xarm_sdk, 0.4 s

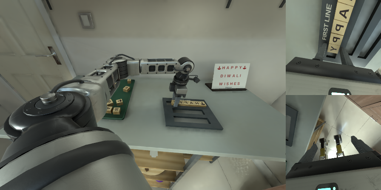R 387 -116 184, 0 0 -100, 0 -100 0, 110. L 490 278 35, 0 0 -100, -68 -73 0, 44. Base. Head 52 37. Camera 93 68 393, 49 63 -61, 79 -62 0
right.set_servo_cartesian([386.5, -115.7, 184.1, -180.0, 0.0, -0.2])
right.set_gripper_position(850)
left.set_servo_cartesian([489.9, 278.2, 34.5, -179.9, 0.0, -42.9])
left.set_gripper_position(339)
base.move(0.0, 0.0, 0.0)
head.move(51.9, 37.3)

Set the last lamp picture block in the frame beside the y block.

left.set_servo_cartesian([489.5, 278.5, 42.4, -179.9, 0.0, -43.0])
